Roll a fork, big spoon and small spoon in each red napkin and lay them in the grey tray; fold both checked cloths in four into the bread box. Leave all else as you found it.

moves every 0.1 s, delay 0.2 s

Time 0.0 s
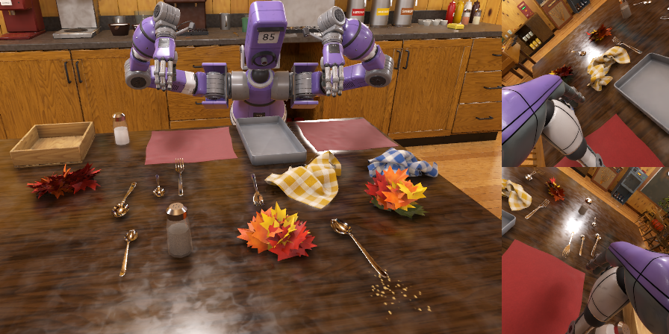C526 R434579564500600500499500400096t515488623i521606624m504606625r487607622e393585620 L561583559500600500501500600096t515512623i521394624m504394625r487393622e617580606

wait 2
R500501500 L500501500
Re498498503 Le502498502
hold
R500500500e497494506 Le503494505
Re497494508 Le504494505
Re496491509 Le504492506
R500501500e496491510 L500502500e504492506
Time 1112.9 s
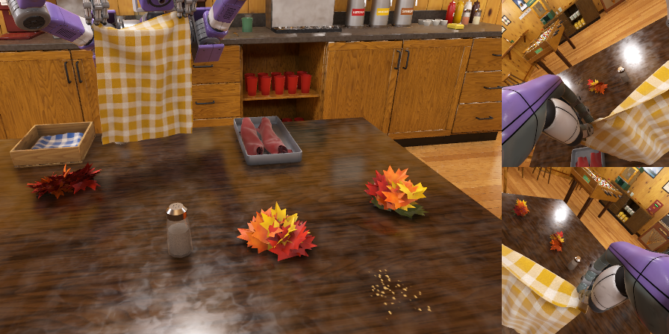C526 R408525497503600497558495419000t515547621i522555624m504556624r487553622e341523548 L452524528503600496455505589000t516455622i522442626m504445624r488448622e493505597

R498504505 L499503505500501500500
R497508508 L499507509500502500500
R497511512 L498509512500502500500
R496515515500501500500 L497511516500503500500
R494516517 L497512518500504500500
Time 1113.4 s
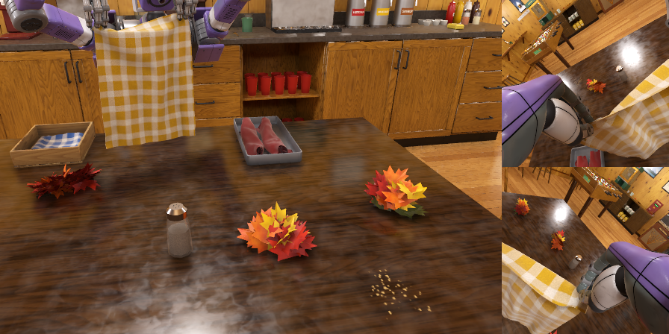C526 R408528499503600496558495419000t515547621i522555624m504556624r487553622e339524548 L451526530503600496456505590000t516455622i522442626m504445624r488448622e495506598

R494517518 L497514519500504500500
R494516517500500500500 L497514517500503501500
R494516514 L497513515
R494515512 L496513514501502500500
R495514510 L495512511
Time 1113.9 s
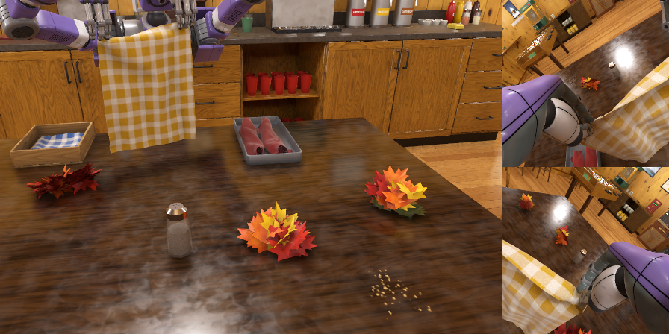C526 R405536508503600496557495418000t515547621i522555624m504556624r487553622e330529550 L450533539502600495462506592000t516455622i522442626m504445624r488448622e501509601

R495513508 L495512508e502500502
R497512504 L497512504
R500510500 L500510500
R504509494 L505508494
R507508490e506498497 L508508489
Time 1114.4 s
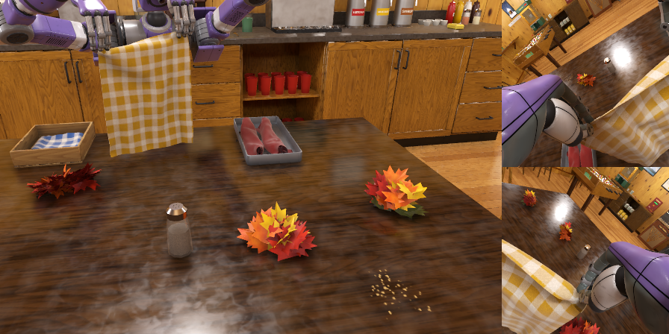C526 R403543512503600496557495418000t515547621i521554624m504556624r487553622e325534553 L448539544502600495463505593000t516455622i522442626m504445624r488448622e504510602

R510507487 L509507487
R510505486 L510506486
R510506486 L511506486
R510507486 L510507486
R510507485 L510507485
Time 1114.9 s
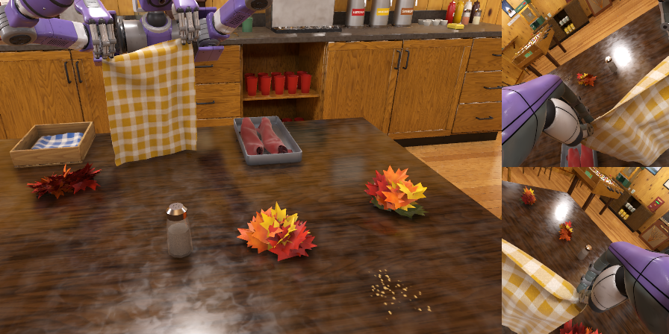C526 R407547506503600496557495418000t515547621i521554624m504556624r487553622e328534551 L452543538502600496463505593000t516455622i522442626m504445624r488448622e505514601

R510508485 L510508485
R510508486 L510508486
R510508487 L510508487
R509509487 L510509487
R509510487 L509510487e502504499
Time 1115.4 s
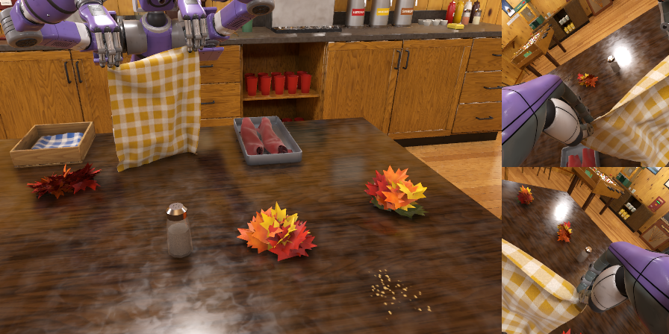C526 R412550499503600496557495418000t515547621i522554624m504556624r487553622e333535547 L457546531502600496463505593000t516455622i522442626m504445624r488448622e507518599

R509511487 L509511487
R509511488 L509511488499500500500
R509513488499500500500 L509513488
R508513488 L508513488499500500500
R508514489499500499500 L508514489499500500500
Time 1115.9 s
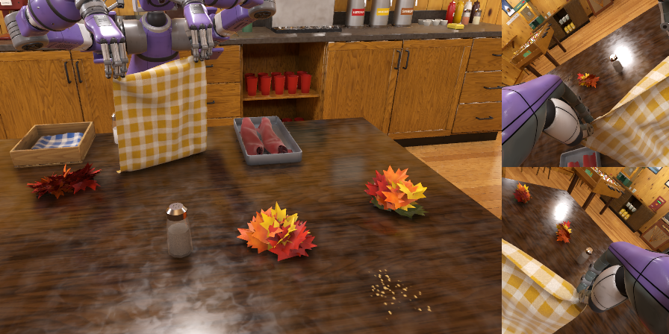C526 R417556492503600496557495418000t515547621i522554624m504556624r487553622e338537545 L462552523502600495463505593000t516455622i522442626m504445624r488448622e508521598

R508514488 L508513489
R508514489498500499500 L508514489499500499500
R508515488e506504497 L508515488498500499500
R509515488498500499500e506504498 L508515488498500499500
R509514489 L509514488
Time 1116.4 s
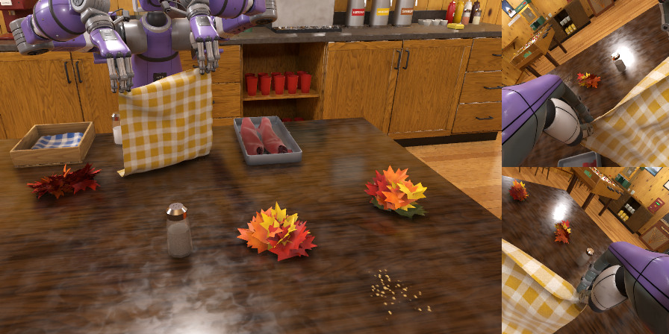C526 R421564486504600494557493418000t515547621i522554624m504556624r487553622e342541543 L466560517503600494463507593000t516455622i522442626m504445624r488448622e509526596

R508515489499500499500 L509515489498500499500
R508516488498500499500 L508516489
R508515488 L508515488498500500500
R508515488498501499500 L508515488498500500500
R509515488498500498500 L509515488498500499500e501506499
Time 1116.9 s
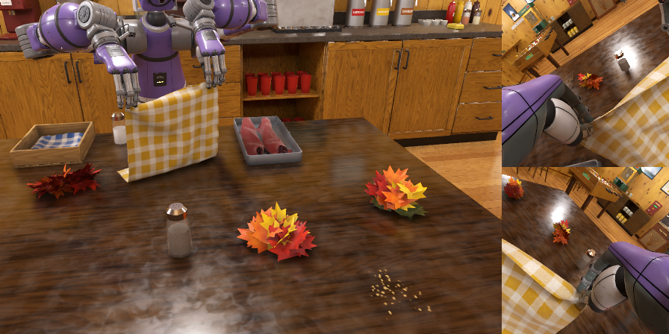C526 R426572479505600492557490419000t515547621i522554624m504556624r487553622e346544541 L471568511504600491463510593000t516455622i522442626m504445624r488448622e510531595

R508515489 L509515489498500499500
R507513490499500499500 L507513490
R506512491 L506512491499500500500
R504509493499500499500 L504508493
R503505496 L503505496499500499500
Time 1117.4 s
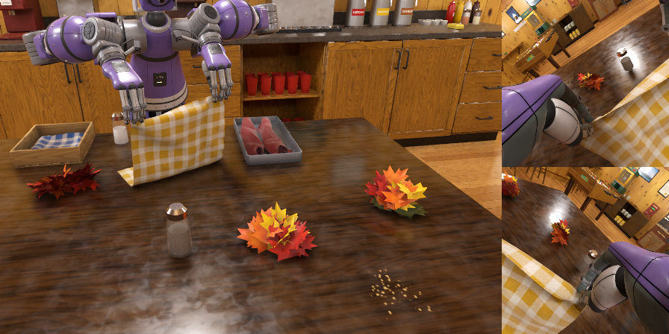C526 R430579473507599490557488419000t515547621i522554624m504556624r487553622e351548539 L475575505505599488463512592000t516455622i522442626m504445624r488448622e510535594

L501502499
R501500500499500500500
R500500500
hold
L500500500
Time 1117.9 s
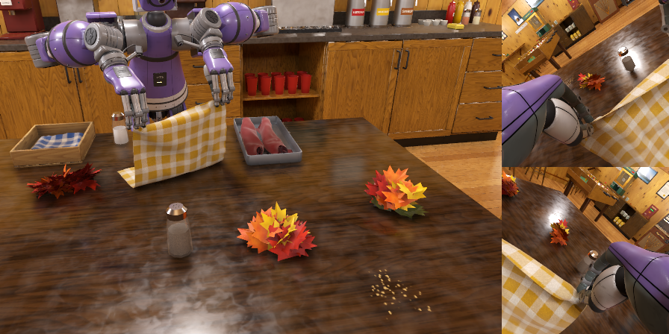C526 R431581472508599489557486419000t515547621i522554624m504556624r487553622e352550539 L476577503505599487463514592000t516455622i522442626m504445624r488448622e510536593

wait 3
R500501499 L501501499
R501503498 L501503498500499500500
R502506496 L501506496500498500500
R502508495 L502508495500497500500
R501510496 L501511496500497501500
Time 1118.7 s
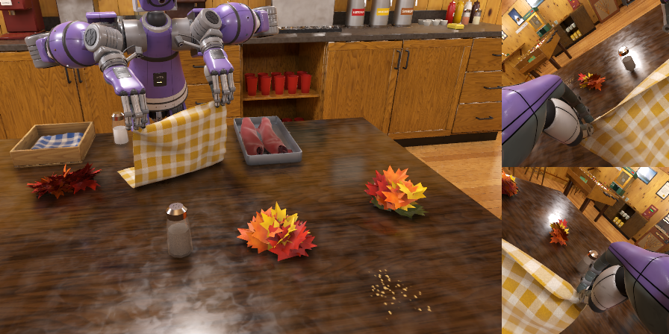C526 R431582471508599488557486419000t515547621i522554624m504556624r487553622e353550539 L476578503506599487463514592000t516455622i522442626m504445624r488448622e510537593

R500510498 L500512498500497501500
R498510503501500501500 L497511502501498500500
R495509506 L495509506
R493507509501500501500e489499502 L493508510501500500500
R492505510501500501500 L492506511501500501500
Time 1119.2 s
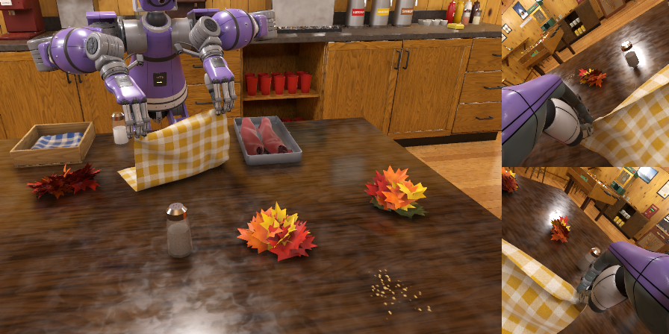C526 R431587470507599489557487419000t515547621i522554624m504556624r487553622e353552539 L476583502505599488458513590000t516455622i522442626m504445624r488448622e509539591

R493503510502500501500 L492504512502500501500e502497502
R492504510 L492504512502500501500e502497502
R492504511 L492504512e502499502
R492504511501500501500 L491504512502500501500e503500501
R493504511502500501500 L491504512e501499501
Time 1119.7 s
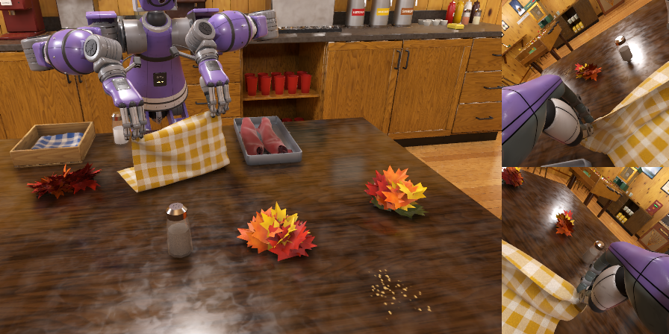C526 R427589475506599491557489419000t515547621i522554624m504556624r487553622e348552540 L472586507504599490458511590000t516455622i522442626m504445624r488448622e510539592

R493505510502500501500 L492505511502500501500
R493507510502500501500 L492507511
R493507509 L492508511502500501500
R493508510501500501500 L492509511
R493508510502500501500 L492508510502500501500
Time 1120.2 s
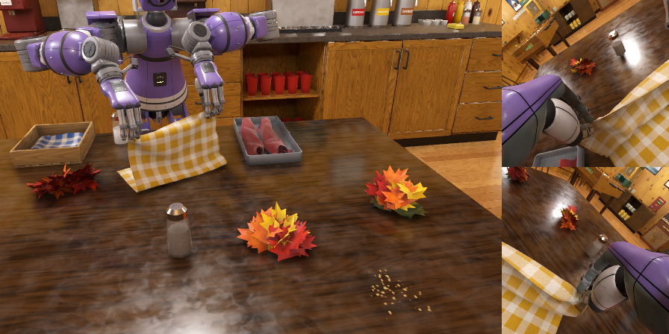C526 R423592481504600494557492418000t515547621i522554624m504556624r487553622e342553542 L468589514503600493458508590000t516455622i522442626m504445624r488448622e511540593

R493508509502500501500 L493508510
R494508509502500501500 L493508510502500500500
R493508509 L493509511502500500500
R494508509501500501500 L493510510502500501500
R494509508502500502500 L494511509
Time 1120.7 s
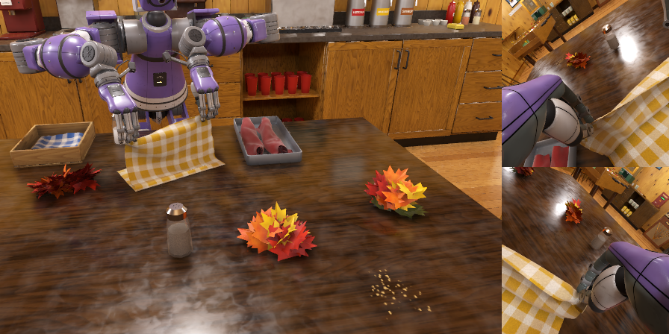C526 R420596486503600496557495418000t515547621i522554624m504556624r487553622e338555543 L464593519502600496458505591000t516455622i522442626m504445624r488448622e511542593

R495510507 L494511508502500501500
R495511507502500501500 L494512508502500501500e498502498
R495510506502500501500 L494512507502500501500
R496510506502500502500 L495512507502500501500
R496511506502500502500 L495512507503500501500
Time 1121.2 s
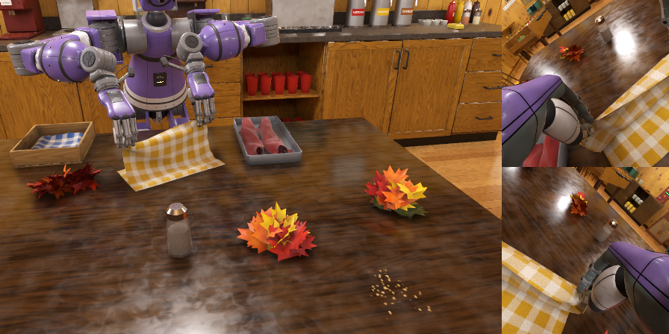C526 R417601490501600499557499418000t515547621i522554624m504556624r487553622e335556545 L460599524501600499458501591000t516455622i522442626m504445624r488448622e511544592

R496510506502500501500 L496512507
R496508505502500501500 L496510506502500501500
R497506503 L497507504
R499504502 L498504502
hold
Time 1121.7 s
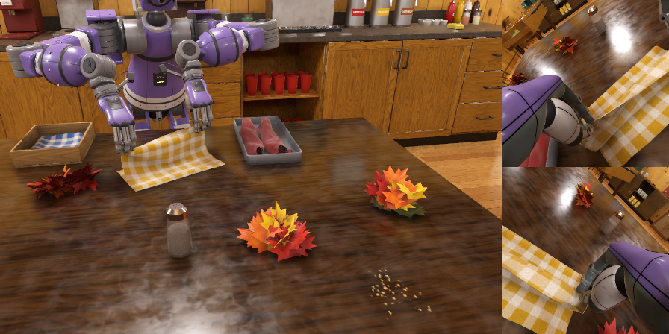C526 R414607494498600502557503418000t515547621i522554624m504556624r487553622e333558545 L458605528499600503458497591000t516455622i522442626m504445624r488448622e511547592

hold
hold
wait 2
R501498499 L501498499
R502495498 L502495498
R503490496499500499500 L504490495499500500500
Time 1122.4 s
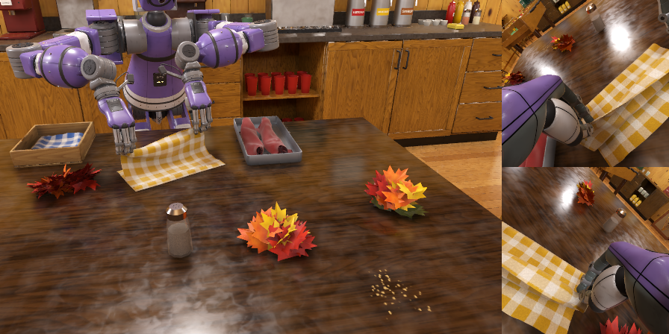C526 R414608494498600503557503418000t515547621i522554624m504556624r487553622e333558546 L457606529499600503458497591000t516455622i522442626m504445624r488448622e511547592

R504487494498500499500 L505486493498500499500
R505483492498500499500e505491497 L506481491497500499500
R506482491498500498500e505490497 L507479490497500499500e501487503
R507480491497500498500 L508479490497500499500
R508482491497500498500 L509480489498500498500
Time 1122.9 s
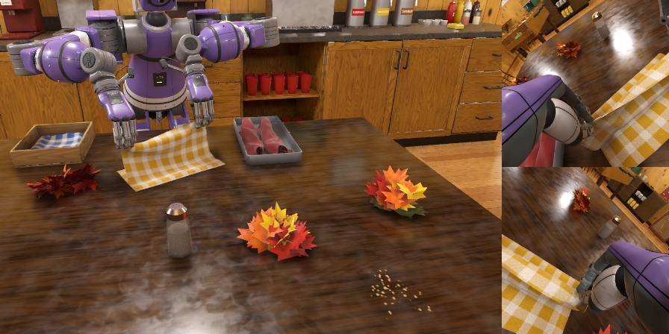C526 R416601491500600500557501418000t515547621i522554624m504556624r487553622e335556545 L460599525500600500458500591000t516455622i522442626m504445624r488448622e511545592

R509483489 L510481488498500498500
R508485487498500499500 L510483486497500499500
R509486487497500498500 L510485485497500499500
R510488486497500498500 L511486484497500499500
R510488485498500499500 L512486484497500499500
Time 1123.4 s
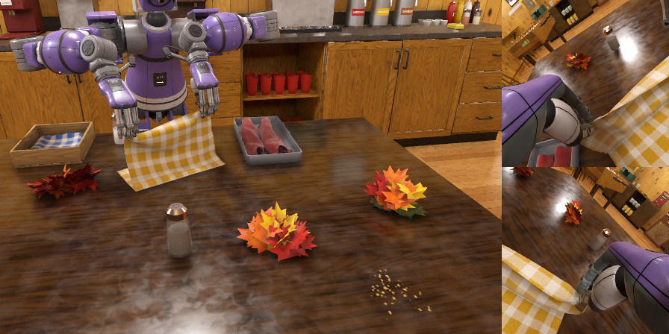C526 R421592485503600496557495418000t515547621i522554624m504556624r487553622e339553543 L465589518502600496458505591000t516455622i522442626m504445624r488448622e511540593

R511488485498500498500 L513487483497500499500
R511491486497500498500 L512489483497500499500e497493499
R510493486497500498500 L511492484497500498500e497496498
R510496486497500498500 L511495485497500498500e498500498
R510498486497500498500 L511498485497500499500e498503497
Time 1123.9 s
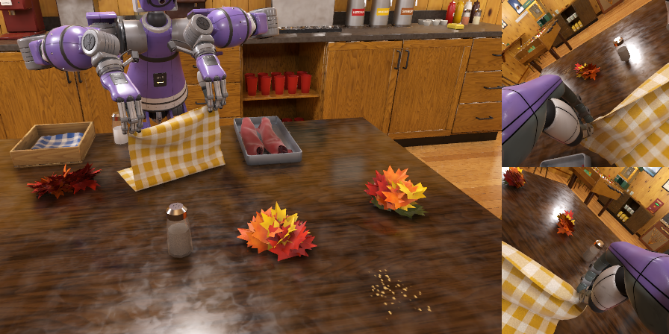C526 R426586477506600492557490418000t515547621i522554624m504556624r487553622e346551541 L471583509504599491458510590000t516455622i522442626m504445624r488448622e510538593

R510502486497500498500 L511501485497500499500e498503497
R509502486497500498500 L510502486497500499500e498503497
R508504487497501498500 L509504488497500498500
R508505489 L508506489497500498500
R507507490498500499500 L507507490
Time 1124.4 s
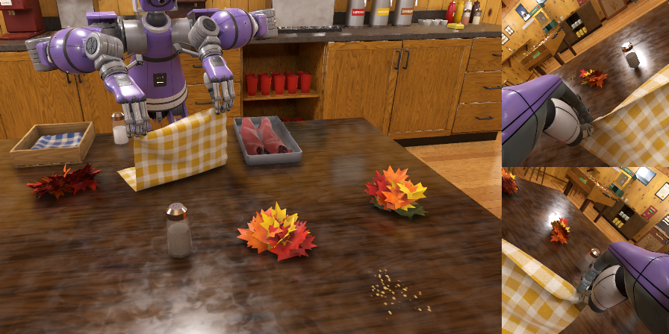C526 R431586470509599487557484419000t515547621i522554624m504556624r487553622e352552539 L477582501506599486458515590000t516455622i522442626m504445624r488448622e509538592

R507508491498500499500 L506508491498500499500
R505509492498500499500 L506509492498500499500
R504509494498500499500 L504509494
R502508497 L503508497499500500500
R500508500500500500500 L500508500
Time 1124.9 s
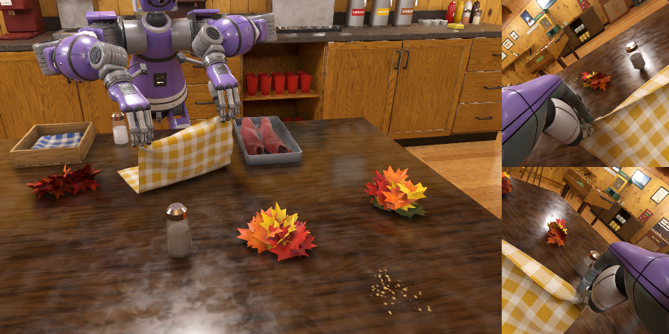C526 R435590465511598484556481420000t515547621i522554624m504556624r487553622e357554538 L480586496508598483459519589000t516455622i522442626m504445624r488448622e508542590

R497505504 L497506504500500501500
R495504508501500501500e493497500 L495504508501500501500
R493502510502500501500 L493502511502500501500
R492501511503500501500 L491501512503500501500
R491500512503500502500 L491500512503500501500
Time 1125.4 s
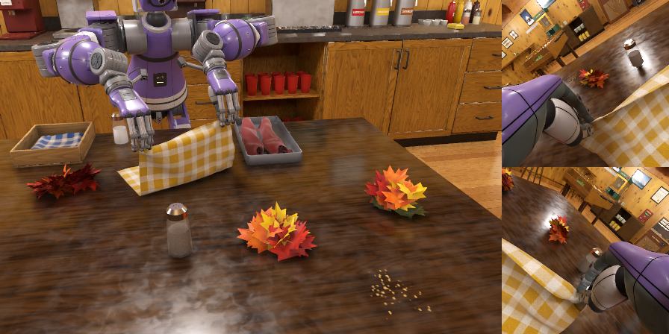C526 R434593466511598484556481419000t515547621i522554624m504556624r487553622e356556538 L480589497508598483459519589000t516455622i522442626m504445624r488448622e509543591

R491500512502500502500 L491499512503500501500e501494502
R492500511502500502500 L491500513
R492502512 L491502513502500501500
R492503511502500501500 L492504512503500501500
R492504511502500501500 L491504512503500501500
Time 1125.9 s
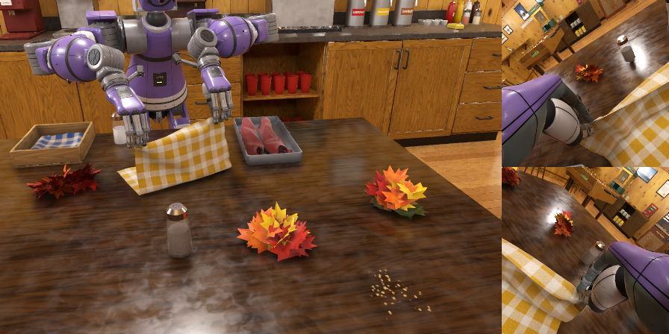C526 R429594473508599488557486419000t515547621i522554624m504556624r487553622e350555540 L474590505506599487459514590000t516455622i522442626m504445624r488448622e510542592

R492503511502500501500 L491504512502500501500
R492504511502500501500 L491504512502500501500
R492504511502500502500 L491505512502500501500
R492505511502500502500 L492506512502500501500
R493506510502500501500 L492506511502500501500
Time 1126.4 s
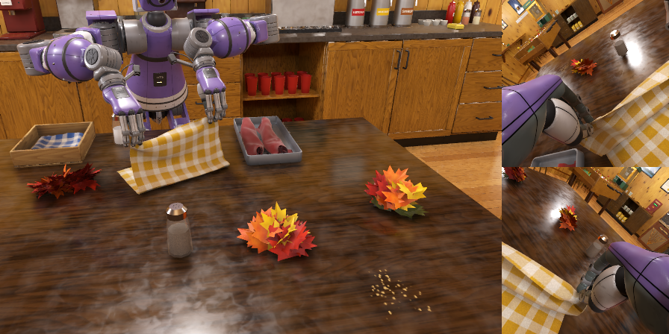C526 R425596479506599491557490418000t515547621i522554624m504556624r487553622e344555541 L470592512504600491458510590000t516455622i522442626m504445624r488448622e511542593

R493507510502500501500 L492507511502500501500e500500500
R493507510502500501500 L492508511502500501500e500500500
R493508510502500501500 L493508511502500501500
R493508510502499501500 L493509511502500501500
R493507509502500502500 L493509510502500501500
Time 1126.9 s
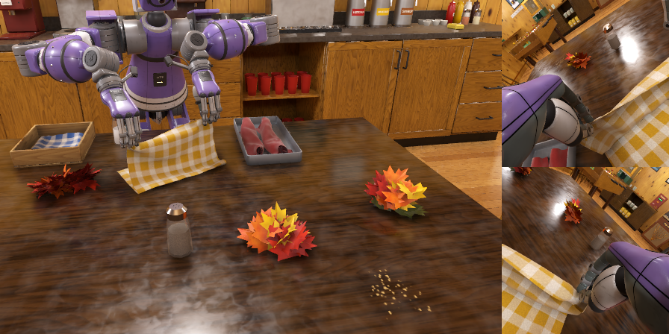C526 R421599485504600495557493418000t515547621i522554624m504556624r487553622e340556543 L465596518502600494458506591000t516455622i522442626m504445624r488448622e511543593

R493508508502500502500e494498502 L493509510502500501500
R494509509502500501500 L493510509502500501500
R494509508502500501500 L494511509503500501500
R495510507502500502500 L493512508503500501500e498501498
R495511507502500502500 L494512508503500501500
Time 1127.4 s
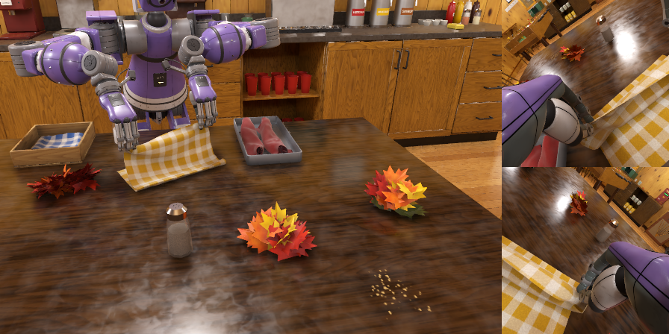C526 R418603490501600498557498418000t515547621i522554624m504556624r487553622e336557544 L462601523501600498458502591000t516455622i522442626m504445624r488448622e512545593

R495511507503500501500 L494511507
R496510506503500501500 L495511507502500501500
R496508505 L496510506502500501500
R497505504501500501500 L497507504
R498503502 L498504503
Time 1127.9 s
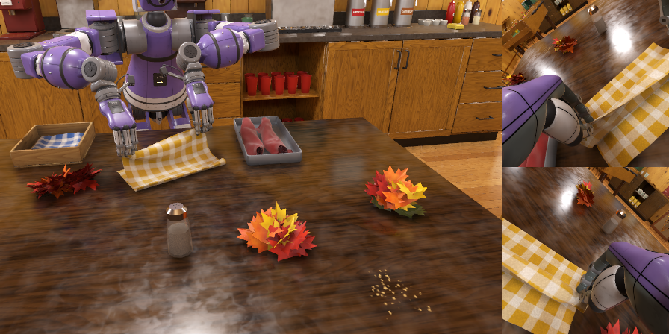C526 R415609493499600502557503418000t515547621i522554624m504556624r487553622e334558545 L459607527499600502458498591000t516455622i522442626m504445624r488448622e511547592

R500502501
hold
L500500500
hold
R500499500
R501498499 L501498498
R502496497499500500500 L502496496
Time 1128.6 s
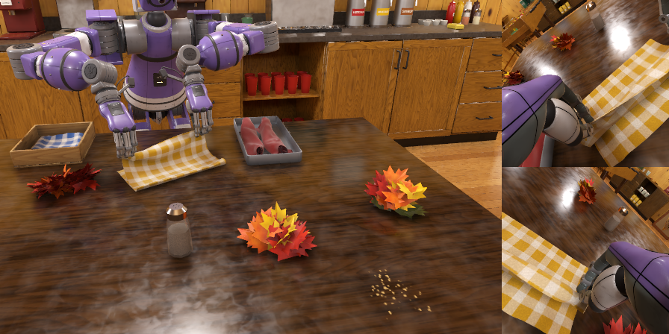C526 R414610494498600503557503418000t515547621i522554624m504556624r487553622e333559545 L458608528499600503458497591000t516455622i522442626m504445624r488448622e511548592

R504493493 L505492493499500500500
R506489490498500499500 L507489491498500499500
R509486489498500498500 L509485488498500499500
R510485488498500498500 L509484486498500499500
R510484487497500498500 L510483486497500499500
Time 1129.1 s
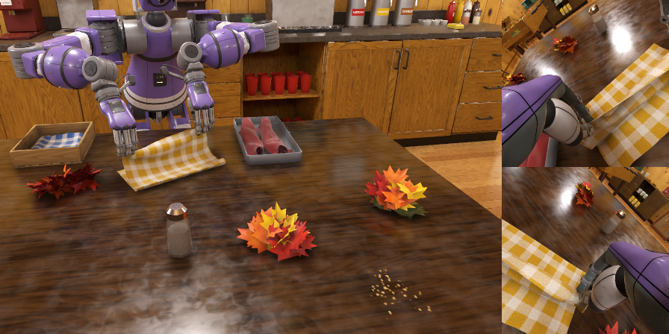C526 R416607491499600501557502418000t515547621i522554624m504556624r487553622e335558545 L460605526499600501458498591000t516455622i522442626m504445624r488448622e511547592

R509484486497500498500 L510483486497500498500
R509485486497500498500 L511483486497500498500e500491501
R510486486497500498500e511493496 L511485485497500499500e500491500
R510489486497500498500 L511487485497500499500
R510488485497500498500 L511488484496500499500
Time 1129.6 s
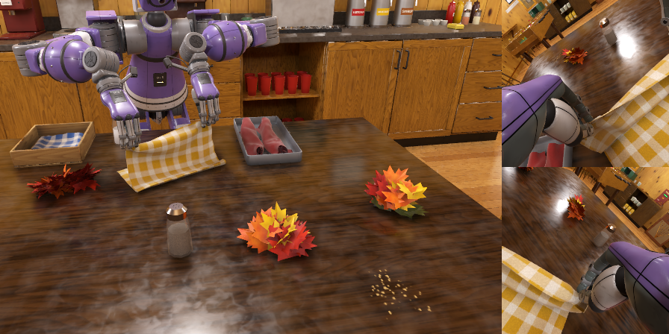C526 R421599484502600497557496418000t515547621i522554624m504556624r487553622e340556542 L465597518502600497458504591000t516455622i522442626m504445624r488448622e511543592

R510493486497500498500 L512491484496500498500
R510492486497500498500 L512491483497500498500
R511493485497500498500 L512490483497500498500
R511493485497500498500 L511491484497500499500
R510494486497500498500 L511492484496500499500
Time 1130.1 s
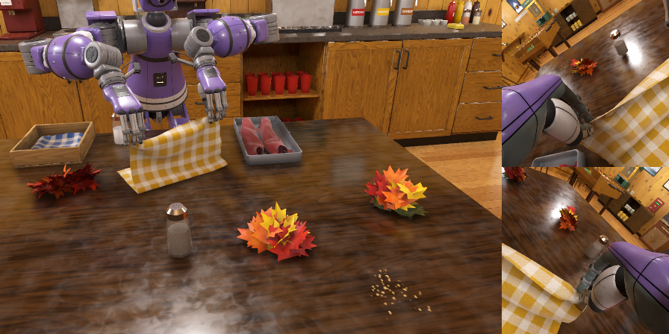C526 R427594477506600492557490419000t515547621i522554624m504556624r487553622e346554540 L471591509504600491458510590000t516455622i522442626m504445624r488448622e510542592

R510495486497500498500 L511495485496500499500e497497497
R509498487497500498500e511498498 L510498486497500498500
R508501489e512499498 L510500488498500498500
R507502489497501499500e510501499 L509503488498500499500
R507507490498500499500 L508507489498500499500
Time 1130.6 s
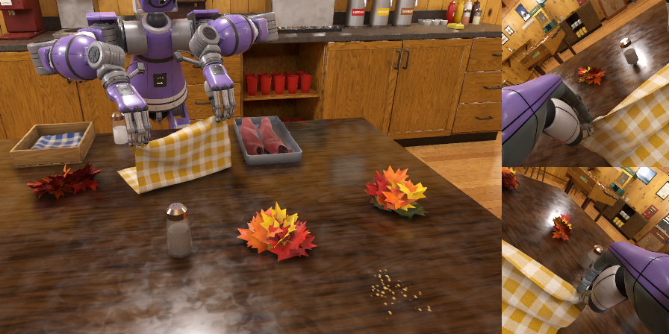C526 R432591469509599487557485419000t515547621i522554624m504556624r487553622e353554539 L477587501507599486458516590000t516455622i522442626m504445624r488448622e509541591

R507506490498500498500 L507506490498500499500
R506507491 L506506491498500499500
R504506494 L505506494
R502506498499500500500 L502507498499500500500
R499506502 L498506502
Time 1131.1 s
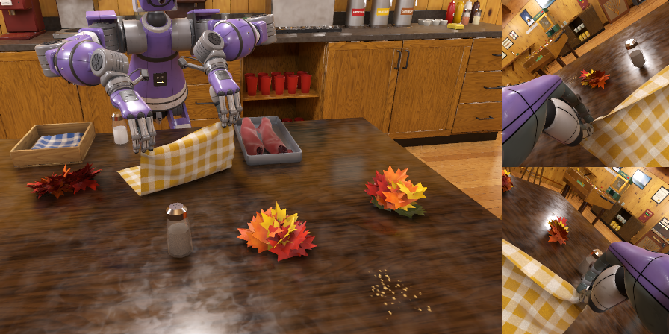C526 R436594463511598484556481420000t515547621i522554624m504556624r487553622e359556538 L481590495508598483459519589000t516455622i522442626m504445624r488448622e508543590

R495506506500500500500 L496505506501500501500
R493504509501500501500 L494504509
R493503510502500501500 L493503511502500501500
R492502511502500502500 L492503512502500501500
R492501511502500502500 L491502512502500501500
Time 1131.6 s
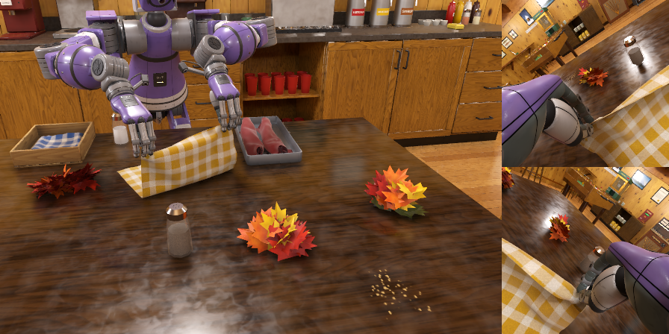C526 R435597465511598484556481420000t515547621i522554624m504556624r487553622e357557538 L480593497508598483459519589000t516455622i522442626m504445624r488448622e509544590

R492500511502500501500 L491502512502500501500
R492501512502500501500 L491502512503500501500
R491503511502500501500 L491504512503500501500
R493504510502500501500 L492505511502500501500
R493506510502500501500 L493507510502500501500
